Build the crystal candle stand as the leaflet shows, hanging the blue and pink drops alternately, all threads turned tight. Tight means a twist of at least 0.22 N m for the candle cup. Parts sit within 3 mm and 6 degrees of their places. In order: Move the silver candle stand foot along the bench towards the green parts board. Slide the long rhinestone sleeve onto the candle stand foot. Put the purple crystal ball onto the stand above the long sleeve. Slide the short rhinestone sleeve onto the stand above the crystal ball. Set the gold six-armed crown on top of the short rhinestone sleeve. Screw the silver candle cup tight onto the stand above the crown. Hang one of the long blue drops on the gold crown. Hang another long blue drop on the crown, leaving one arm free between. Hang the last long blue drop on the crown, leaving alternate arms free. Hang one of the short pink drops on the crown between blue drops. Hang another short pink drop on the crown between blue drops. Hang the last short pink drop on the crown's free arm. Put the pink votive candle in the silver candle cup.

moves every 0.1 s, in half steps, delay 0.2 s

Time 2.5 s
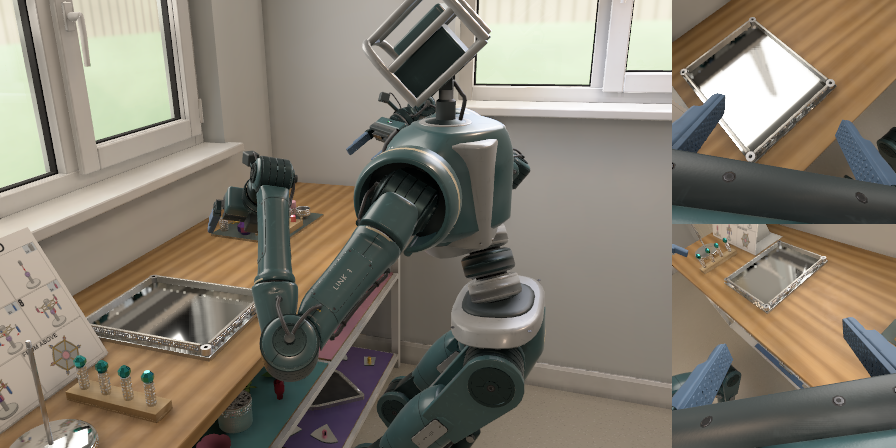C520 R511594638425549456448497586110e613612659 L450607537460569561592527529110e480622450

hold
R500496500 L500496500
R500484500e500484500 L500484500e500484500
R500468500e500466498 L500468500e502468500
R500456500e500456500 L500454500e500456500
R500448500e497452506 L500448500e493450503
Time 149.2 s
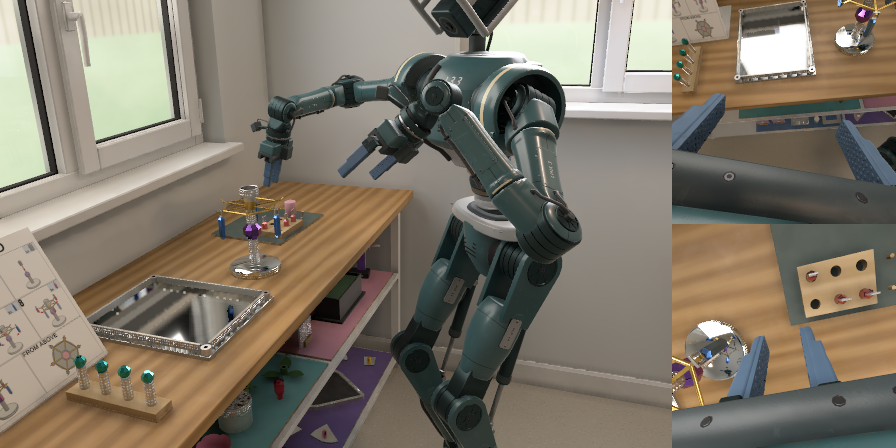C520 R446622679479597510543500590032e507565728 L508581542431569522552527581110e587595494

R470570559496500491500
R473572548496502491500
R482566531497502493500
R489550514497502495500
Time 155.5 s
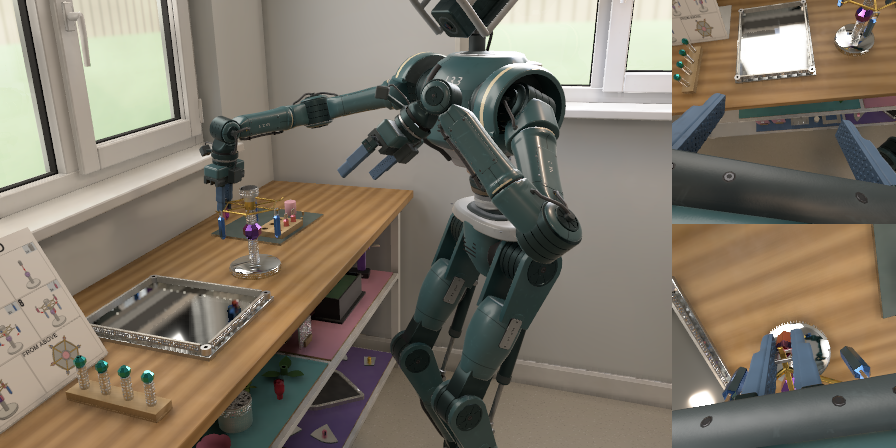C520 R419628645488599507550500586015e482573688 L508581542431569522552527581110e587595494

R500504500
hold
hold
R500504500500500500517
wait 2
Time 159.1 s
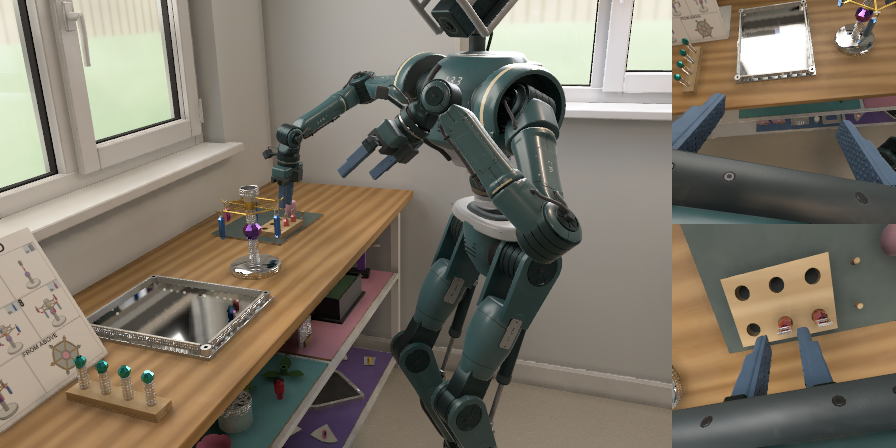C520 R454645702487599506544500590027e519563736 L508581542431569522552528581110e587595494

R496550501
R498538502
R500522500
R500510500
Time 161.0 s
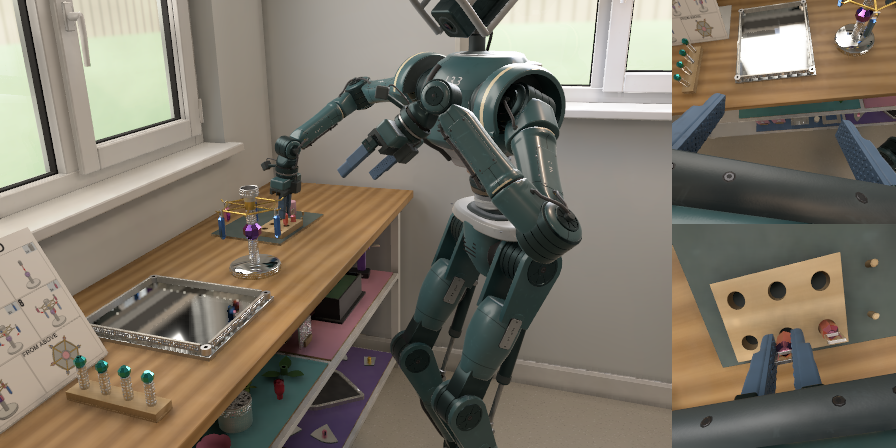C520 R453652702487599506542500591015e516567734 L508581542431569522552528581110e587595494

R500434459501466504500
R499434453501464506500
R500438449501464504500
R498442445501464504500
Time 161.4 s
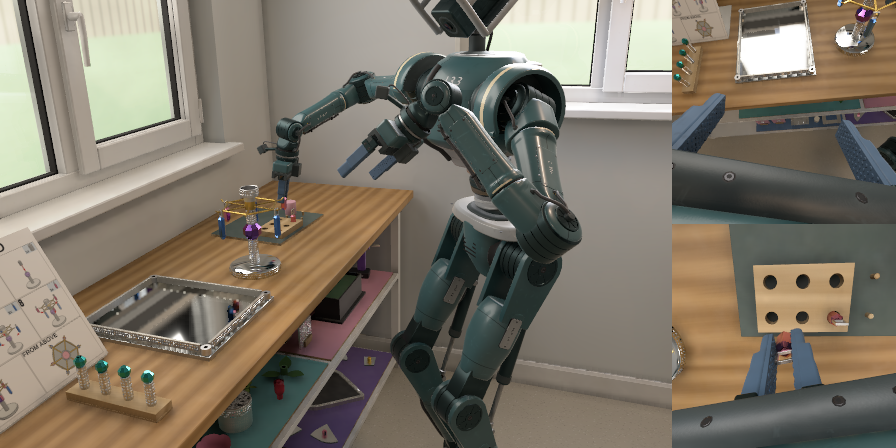C520 R453637695483598504521500598015e518563736 L508581542431569522552527581110e587595494

R499446443499466504500e481494490
R501448441499466504500
R501450439500464502500
R500454439500464502500
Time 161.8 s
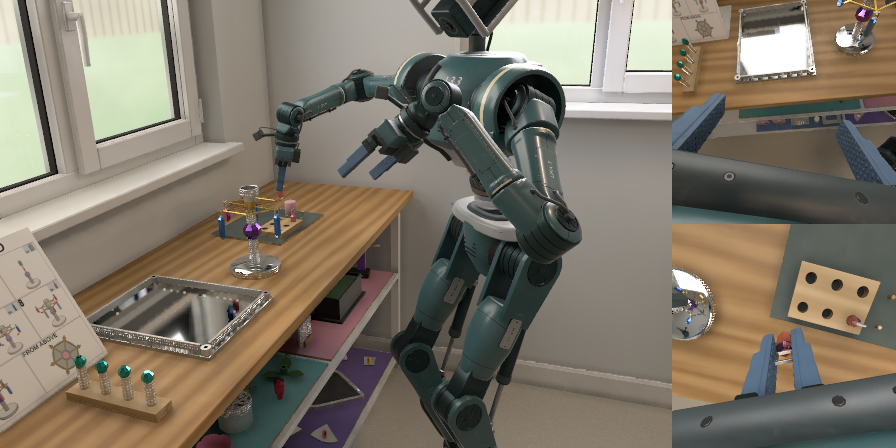C520 R452626684480598500498500600015e516562735 L508581542431569522552528581110e587595494

R500456439500464502500
R500458437500464502500
R500462435500466500500
R498464435500466500500
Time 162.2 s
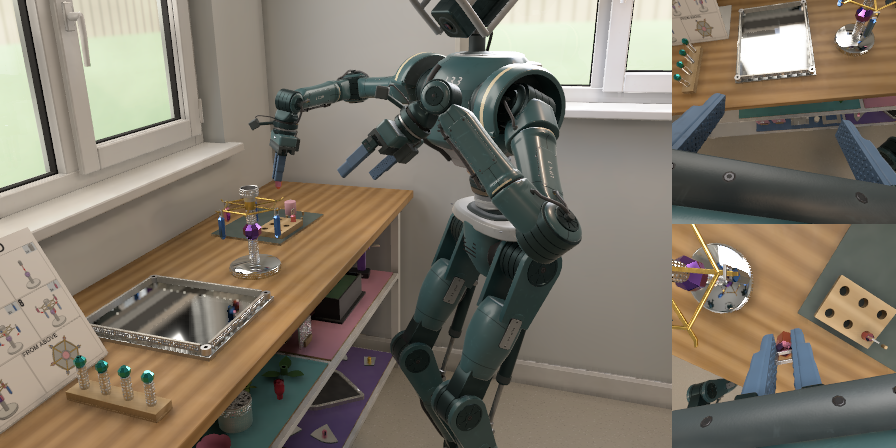C520 R452615669479598493467500594015e511562731 L508581542431569522552528581110e587595494

R498466435500464500500
R501470433500464500500
R501474431500464500500
R499478431500464498500
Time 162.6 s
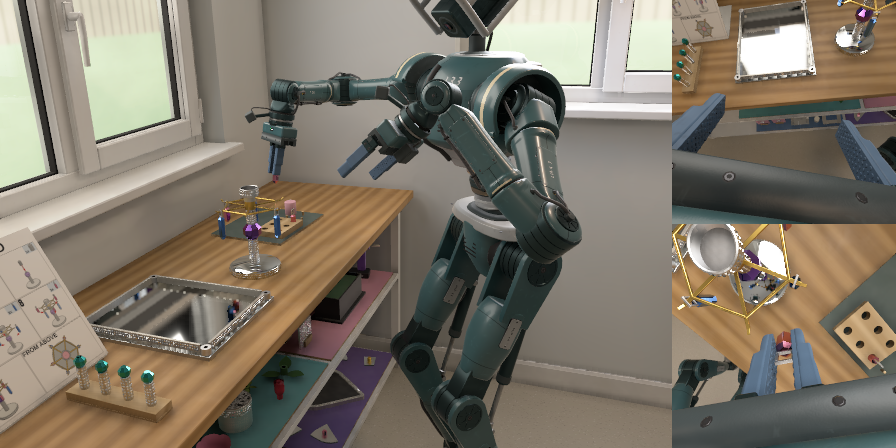C520 R452607654482598488443500582015e502563724 L508581542431569522552528581110e587595494

R499482433500466498500
R497486430500466500500e461494448
R499490431500464500500
R499496431502464498500
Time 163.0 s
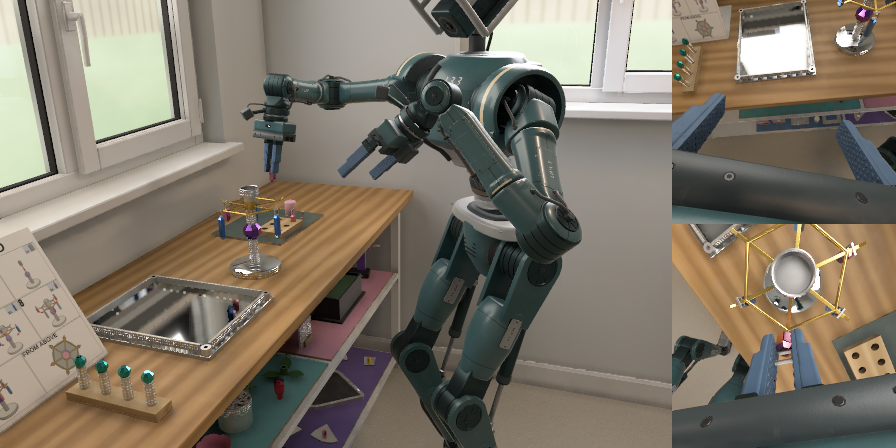C520 R452603640486598484425500567015e493564714 L508581542431569522552528581110e587595494

R499506433502466498500
R497514432502464498500
R498518436502464498500
R498526445502466500500
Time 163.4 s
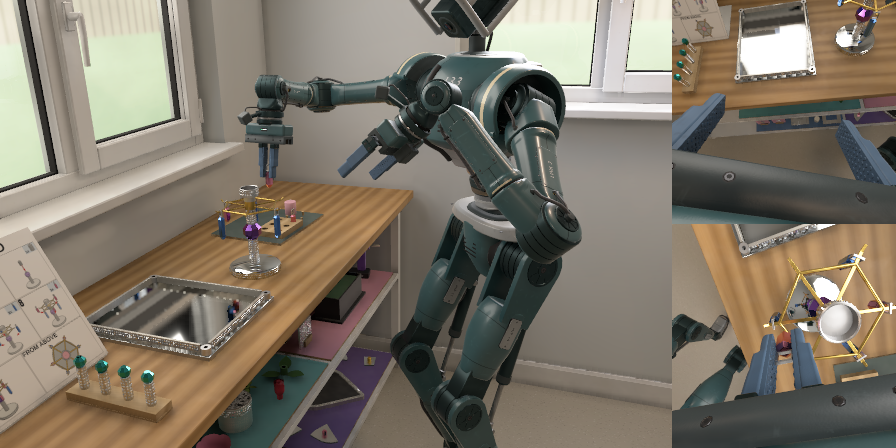C520 R451602623492598483409500541015e486564701 L508581542431569522552528581110e587595493

R497536453502468500500
R497542463504470501500
R499542473504474501500
R501538484502478498500
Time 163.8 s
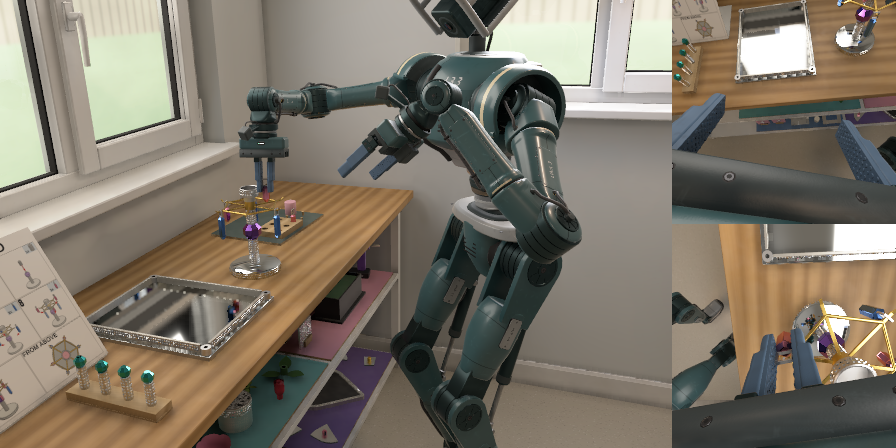C520 R451609612497599484401500516015e481566689 L508581542431569522552528581110e587595493

R499530494502482498500
R500518498502490500500
hold
hold
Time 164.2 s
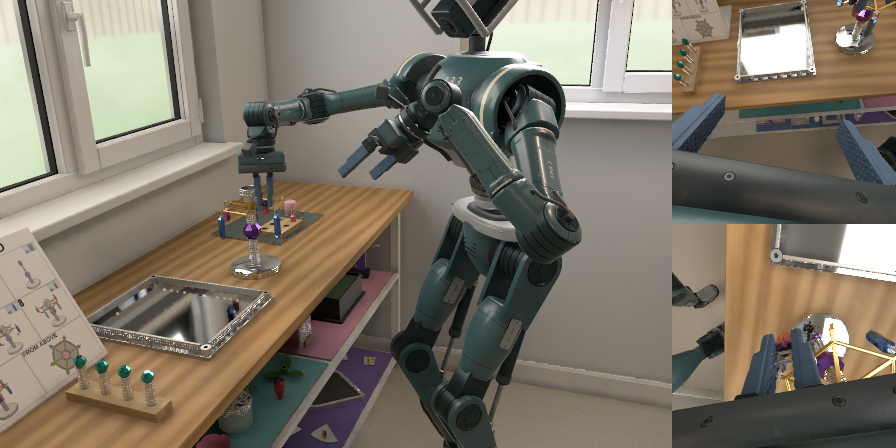C520 R450616609500599486400501502015e481569684 L508581542431569522552528581110e587595493

hold
R484516487
R470532474
R461538472
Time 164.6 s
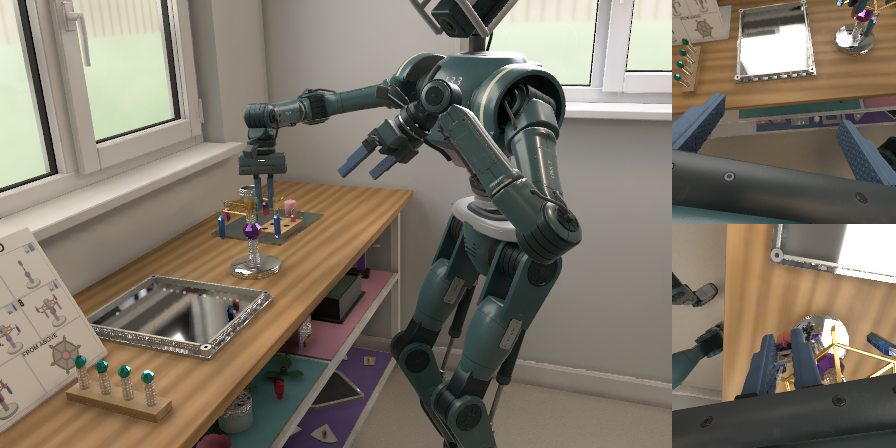C520 R451617609500599486400500500015e481569684 L508581542431569522552528581110e587595493

R457532480
R459526492
R465518503
R479510512
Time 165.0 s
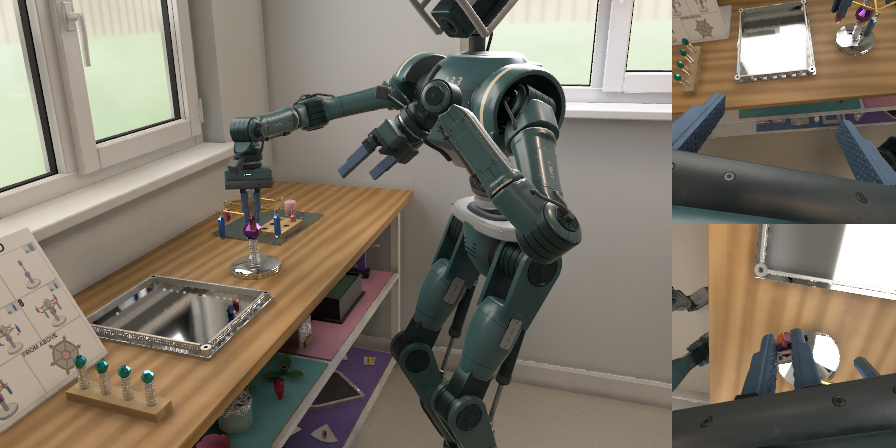C520 R442625604500599487400500500015e480572675 L508581542431569522552528581110e587595493

R492506521
R499506524
R500508520
R499508518
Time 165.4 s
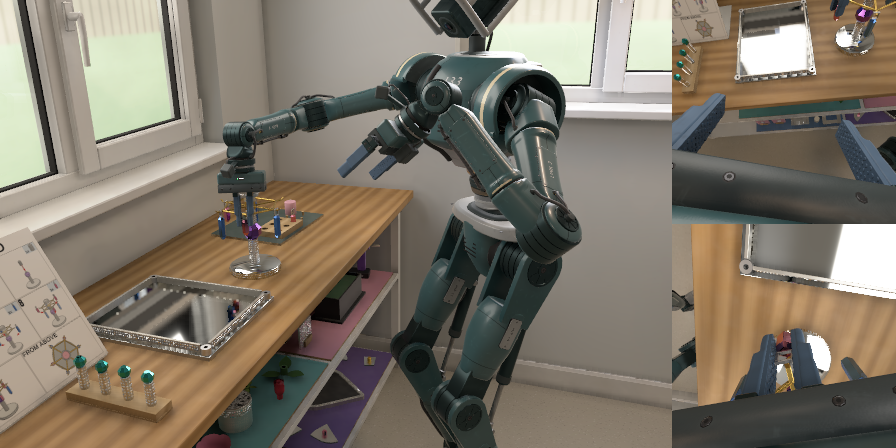C520 R438627607500599486400500501015e480572675 L508581542430569522552528581110e587595493

R499508514
R502508511
R501510506
hold
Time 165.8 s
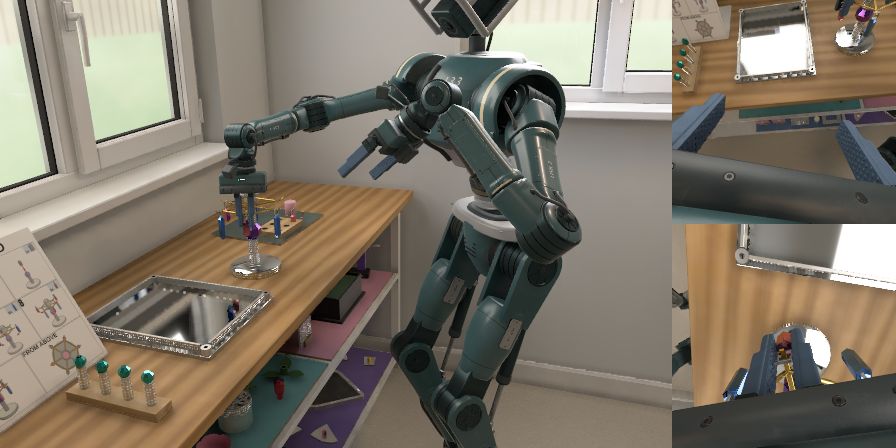C520 R438629611500599486400500500015e480573678 L508581542431569522552527581110e587595493

hold
hold
R500502500500502500517
hold
hold
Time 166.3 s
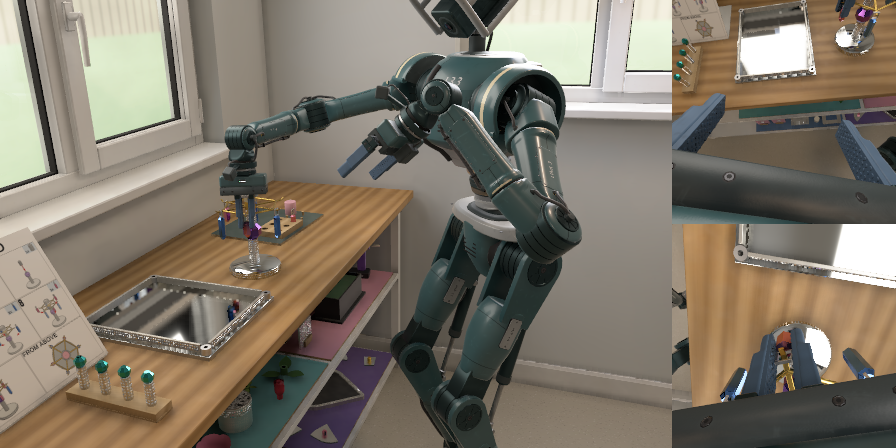C520 R438630611500599486400500500015e481574679 L508581542431569522552527581110e587595493

hold
hold
hold
hold
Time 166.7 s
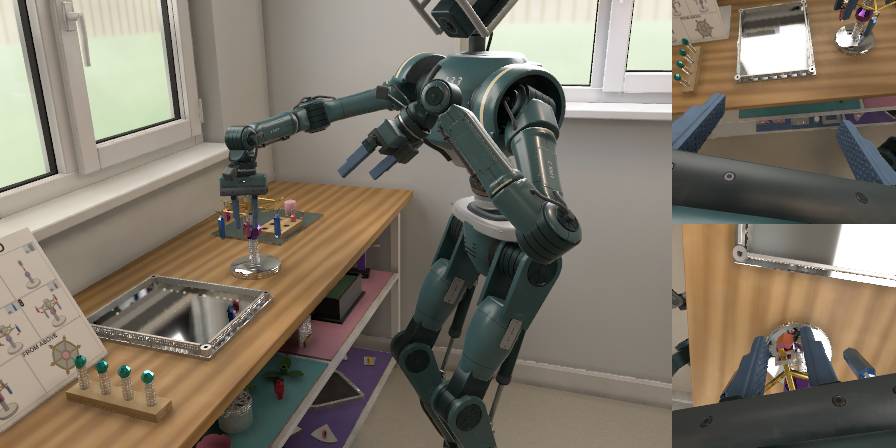C520 R438630611500599486400500501032e481574679 L508581542431569522552527581110e587595493

hold
R500474500
R500448502
R499434504498506500500
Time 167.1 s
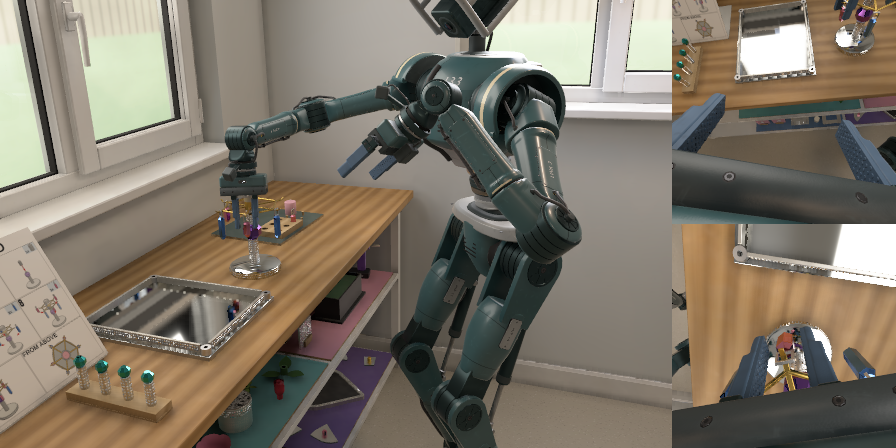C520 R438630611500599486400500501032e481574679 L508581542431569522552528581110e587595493

R501434506498514500500
R501436518496524499500
R504440533496530501500
R507446546496532501500
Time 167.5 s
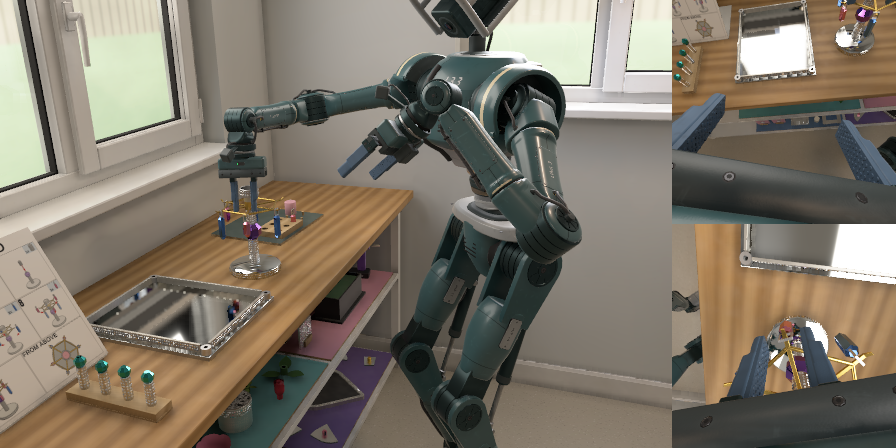C520 R438617612499599485400500506032e480569681 L508581542431569522552528581110e587595493

R510452555496534501500
R510460563496536501500
R511466569496536501500
R513474572496536501500
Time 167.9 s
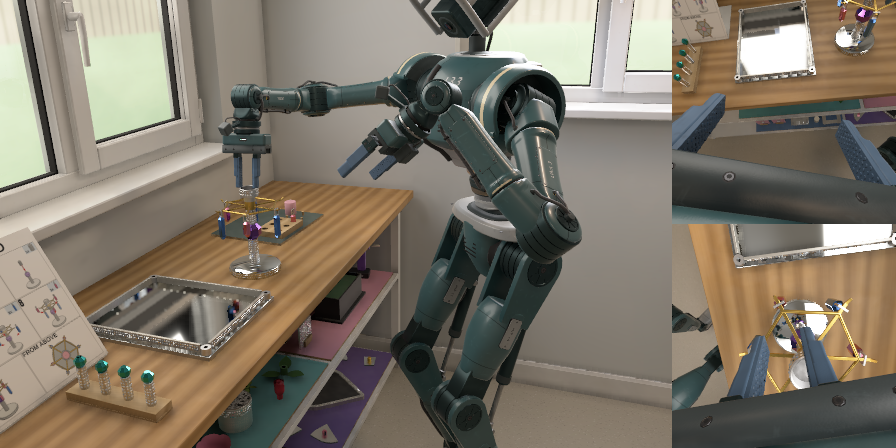C520 R439605621494598482405500530032e482564692 L508581542431569522552527581110e587595494

R513482572496534501500
R514488576496534501500
R514494576498534502500
R516500576498536502500
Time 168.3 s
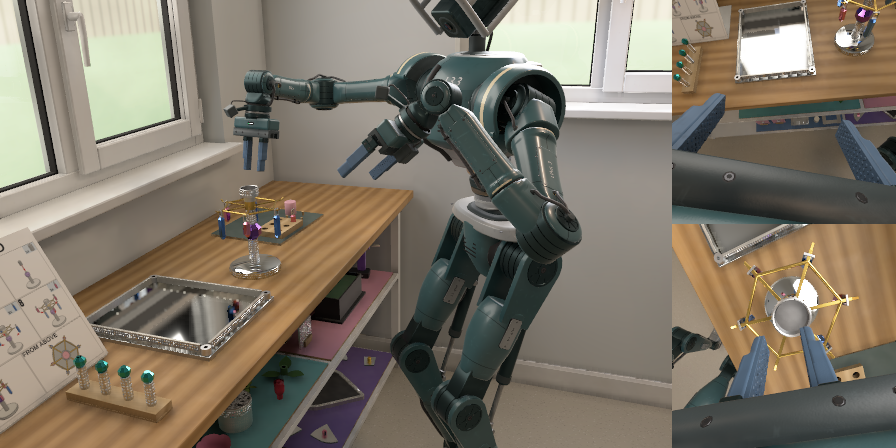C520 R442599636488597481416500555032e489563707 L508581542431569522552527581110e587595494

R516506576497536504500
R516510576497536504500
R518516577498536502500
R516522576500534502500
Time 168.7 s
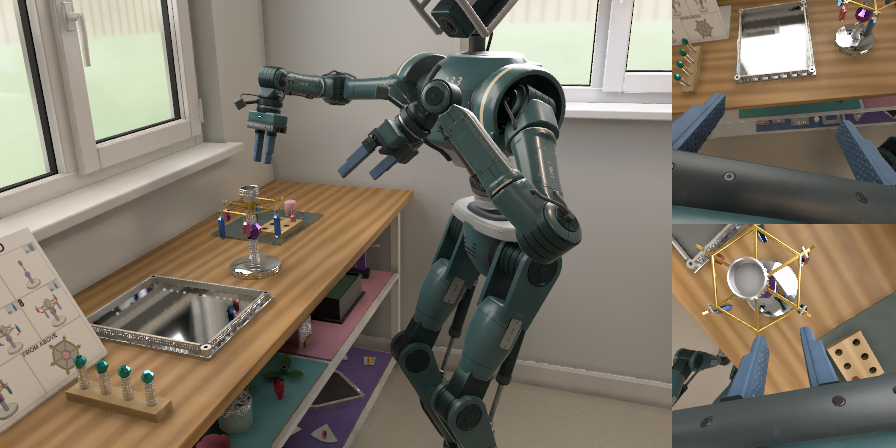C520 R446599653481597483434500575032e499562721 L508581542431569522552527581110e587595494

R516526574500534502500
R517530570500536502500
R517534570500536502500
R517540570500536502500
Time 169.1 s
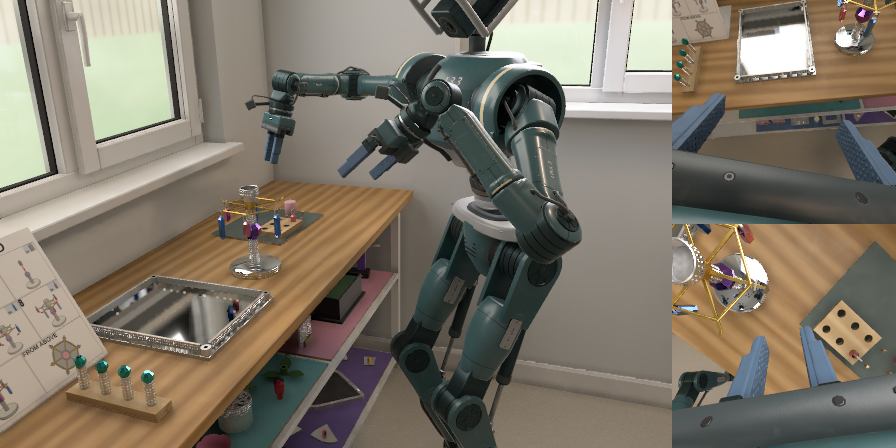C520 R450603670475596488456500590032e512560732 L508581542431569522552527581110e587595494

R517544569500536502500
R518548567500536502500
R517550562500534502500
R517554560500534502500
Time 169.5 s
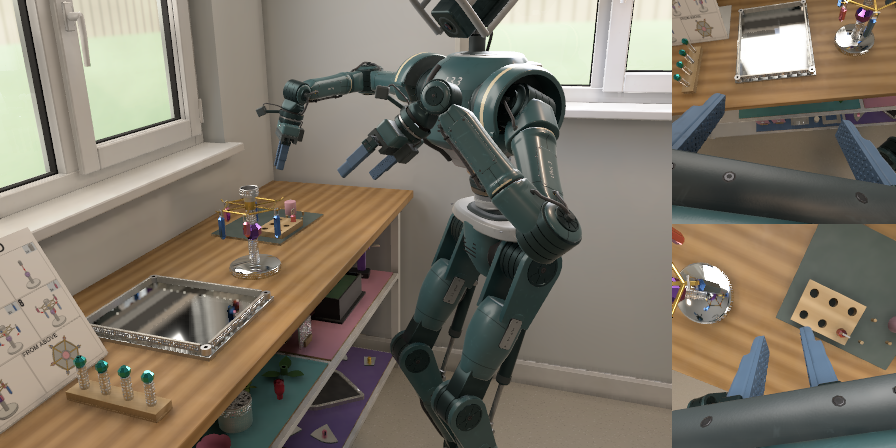C520 R453610684471595494480500598032e523557739 L508581542431569522552527581110e587595493

R515558558500536502500
R514560556500536502500
R515564552500536500500
R512568545500536500500
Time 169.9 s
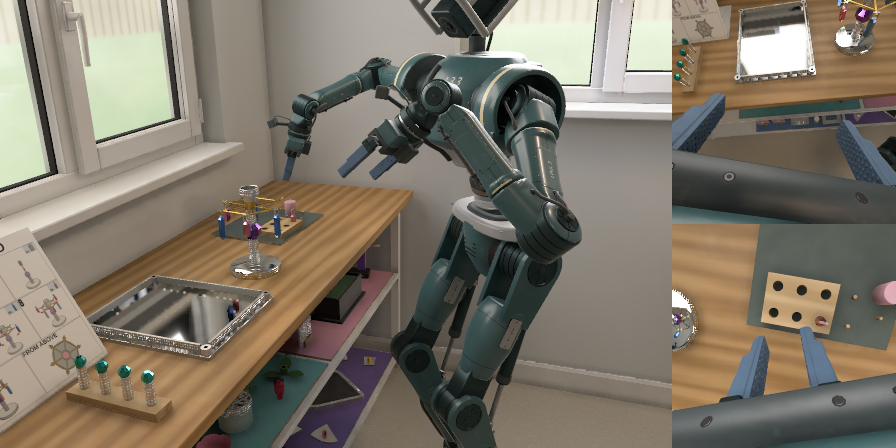C520 R457622697469595502506500600032e531554742 L508581542431569522552527581110e587595493

R509568538500534500500
R505556525500526500500
R503542515500520500500
R501522506
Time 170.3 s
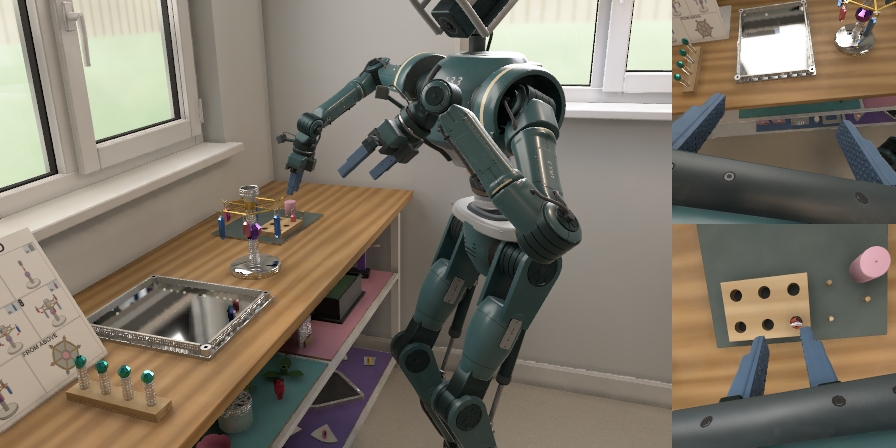C520 R460638709470595511536500593032e531554742 L508581542431569522552528581110e587595493

R500508502
hold
hold
R498518502
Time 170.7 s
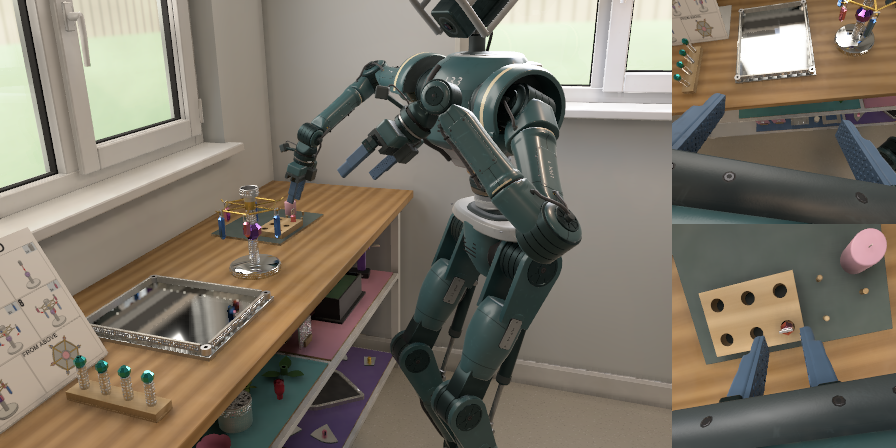C520 R460644712471595514544500590032e529556741 L508581542431569522552528581110e587595493

R493536503
R491544502500502500500
R493544503
R495542503
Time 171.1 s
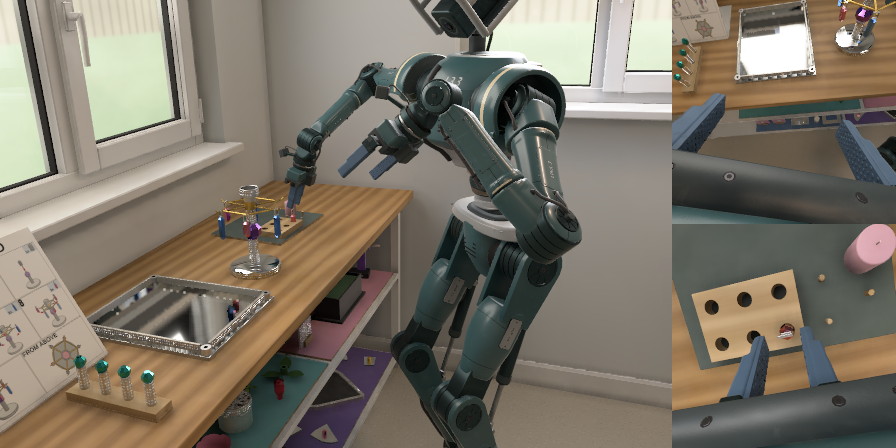C520 R459649712471595514544500590032e527557741 L508581542431569522552528581110e587595493

R495534503
R498524502
R498516502
hold
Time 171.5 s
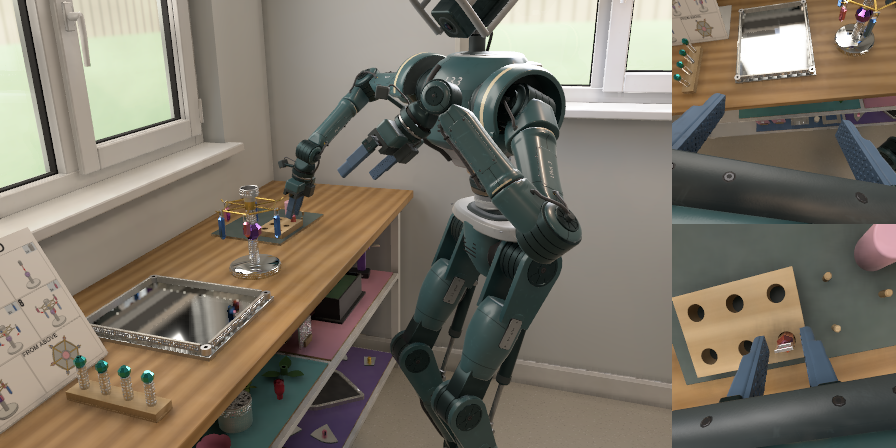C520 R458656713471595515544500590032e524561739 L508581542431569522552528581110e587595493

hold
R500500500
R500500500500500500468
hold
hold
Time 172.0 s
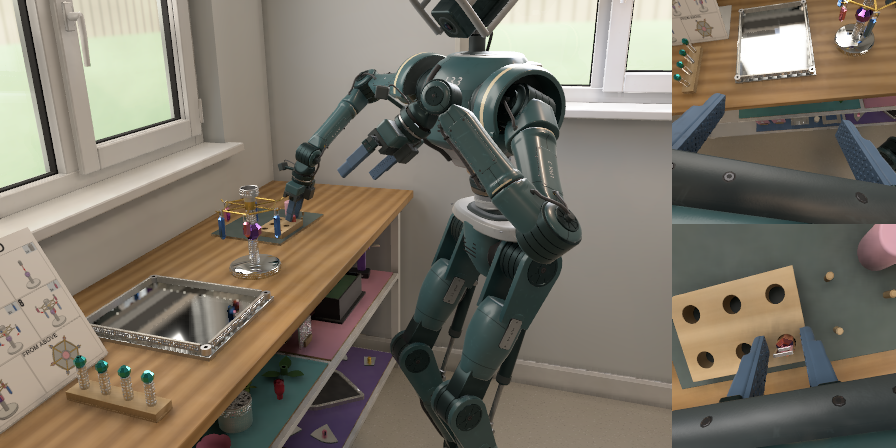C520 R458658713471595515544500590032e523562738 L508581542431569522552528581110e587595493

hold
hold
hold
hold
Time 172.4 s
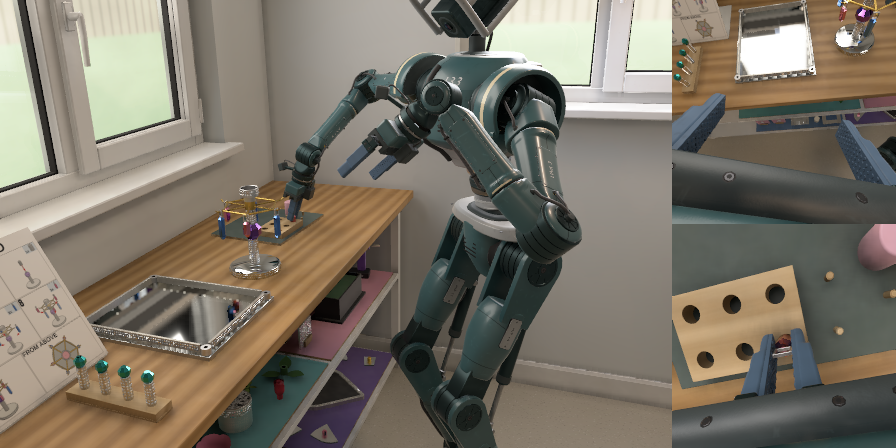C520 R458658713471595515544500590015e523562738 L508581542431569522552528581110e587595493

hold
R500476500
R500450500500498500500
R503430494500488500500
R511420486502478502500
R522416468502472502500
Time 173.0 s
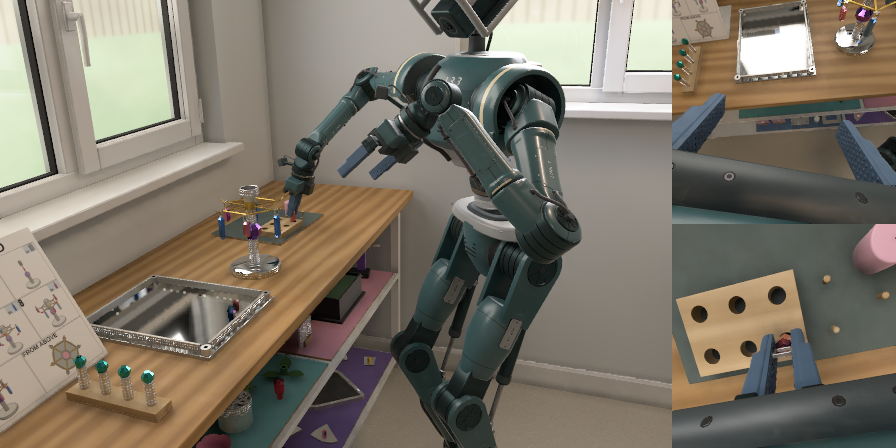C520 R458653713471595514544500590015e525560739 L508581542431569522552528581110e587595493

R530420449500468500500e536476513
R532428431500464500500e527486509
R532440419500464500500e508496502
R528452410500464500500e490506498
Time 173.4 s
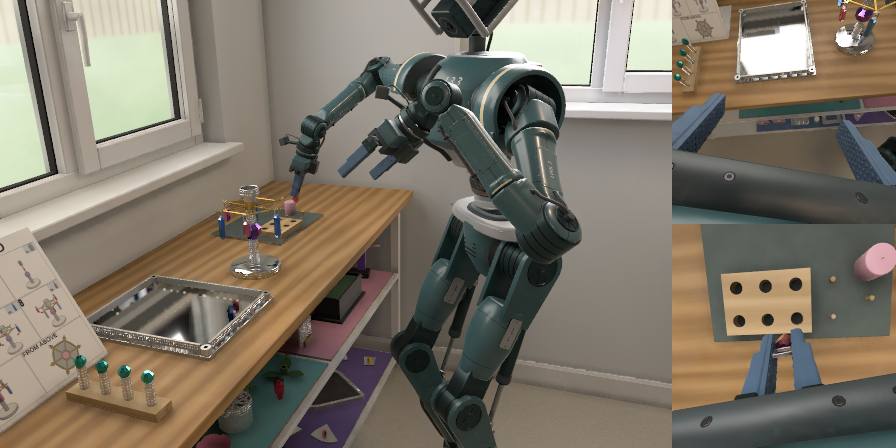C520 R462636706468594509525500597015e533553742 L508581542430569522552528581110e587595493

R520462404500464500500
R513470399500464500500
R505480397498466500500
R498488396498466500500
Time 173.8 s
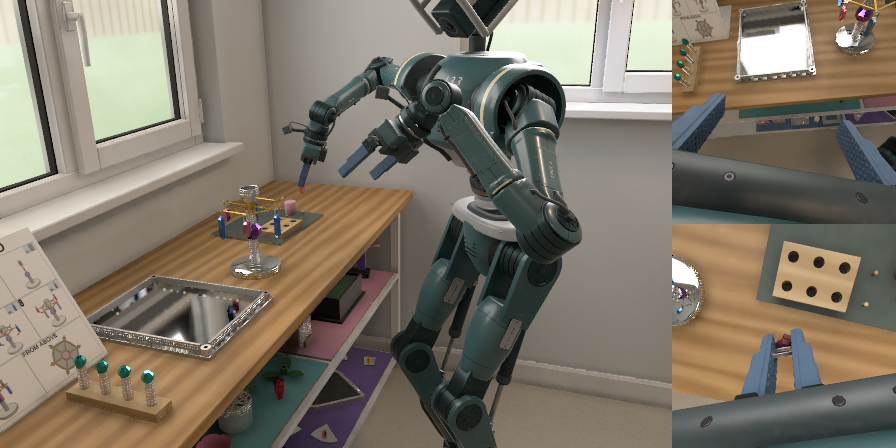C520 R468625689467594501501500600015e531554742 L508581542431569522552528581110e587595493

R491494397500464500500
R483504399500464500500
R477512408498466500500
R477516430498474500500
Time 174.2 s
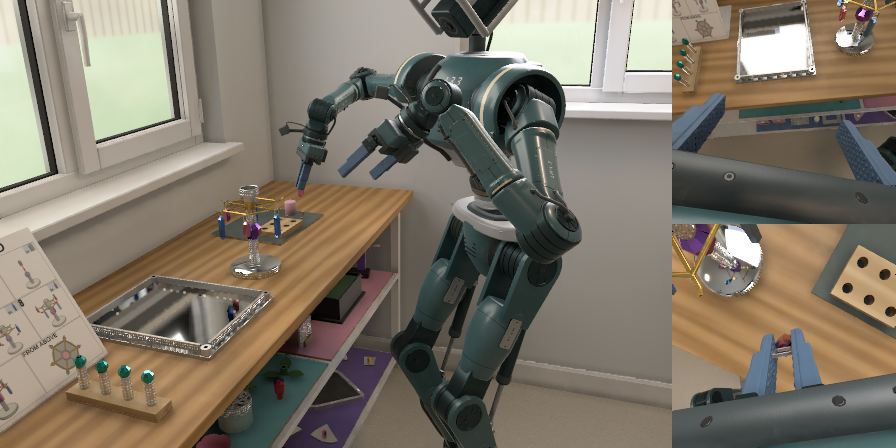C520 R468621663468594491471500596015e516561735 L508581542431569522552528581110e587595493

R478518455500482500500
R488512479500490500500e483504484
hold
R500500500
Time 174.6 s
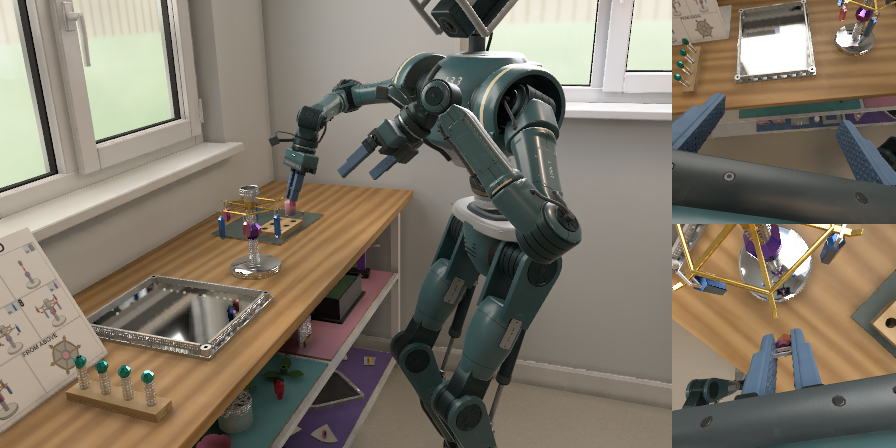C520 R463625647472595485452500588015e504568725 L508581542431569522552528581110e587595493

R500500500
R498500500
R488504498
R479508492
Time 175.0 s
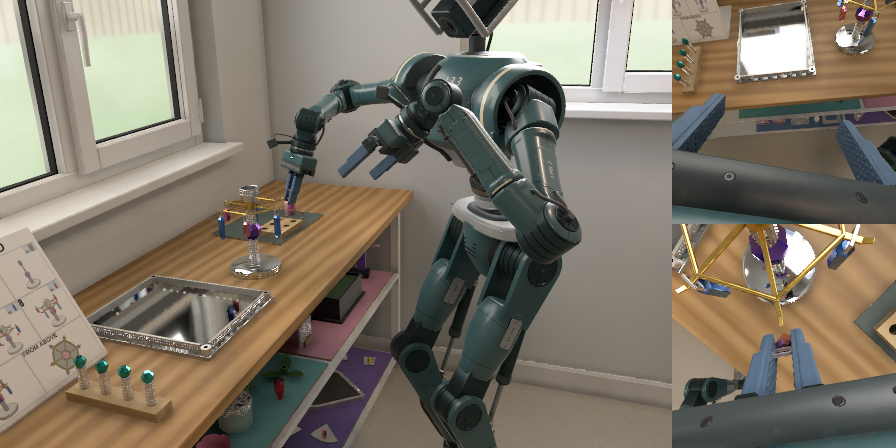C520 R462625647472595484451500587015e504568725 L508581542431569522552528581110e587595493

R478510490
R480508490
R483506491
R485506493
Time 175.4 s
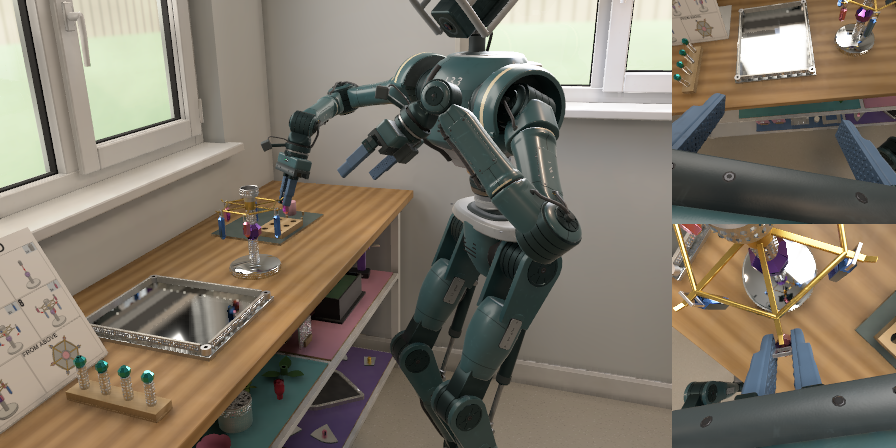C520 R458627645472595484451500587015e502569723 L508581542431569522552527581110e587595493

R487508491
R489508494
R493508497
R496508497
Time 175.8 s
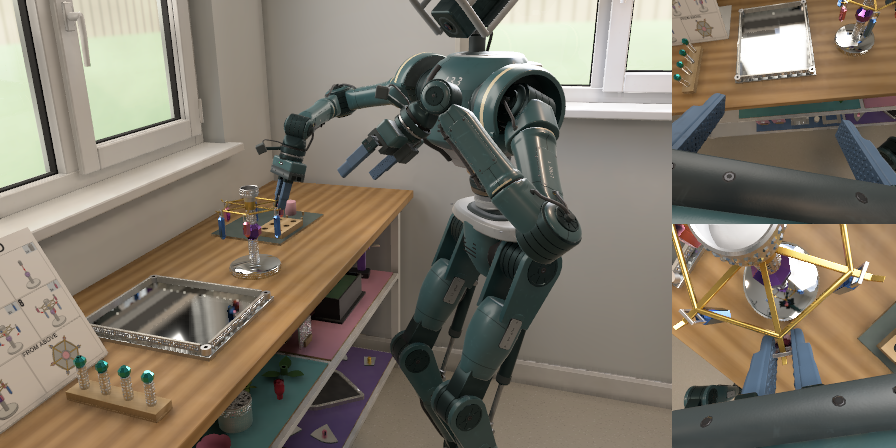C520 R455629643472595484451500587015e500570720 L508581542431569522552528581110e587595493

R500506500
hold
hold
hold
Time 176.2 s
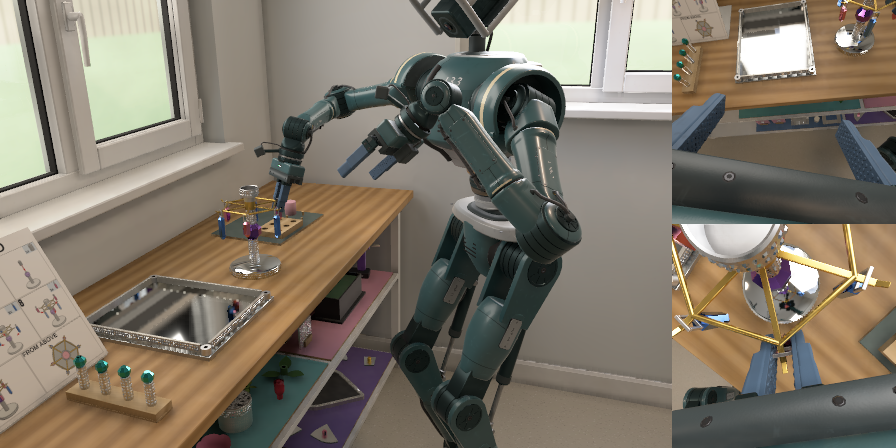C520 R454630643472595484451500587015e499571719 L508581542431569522552527581110e587595493

R500500500500500500517
hold
hold
hold
hold
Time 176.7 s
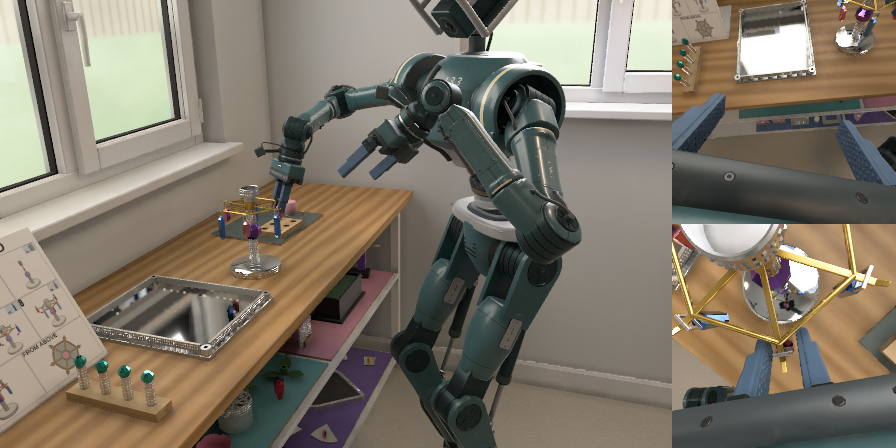C520 R454630643472595484451500587025e499571720 L508581542431569522552528581110e587595493

hold
hold
hold
hold
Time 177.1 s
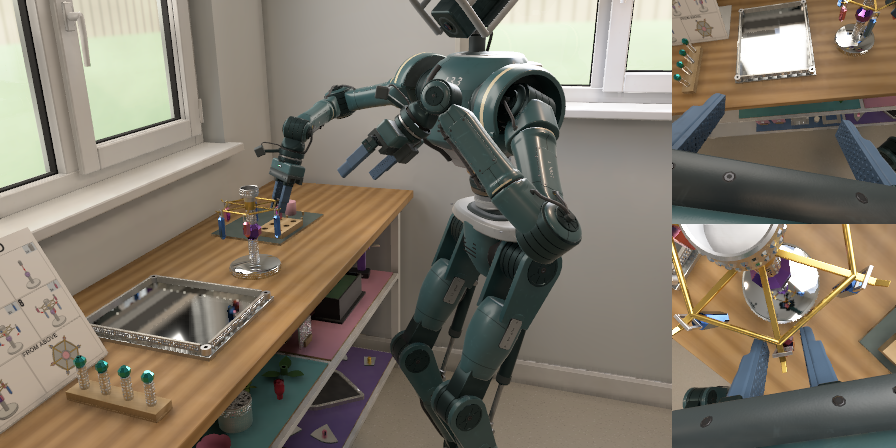C520 R454630643472595484451500587032e499571720 L508581542431569522552528581110e587595493

hold
hold
R507478503
R513454509
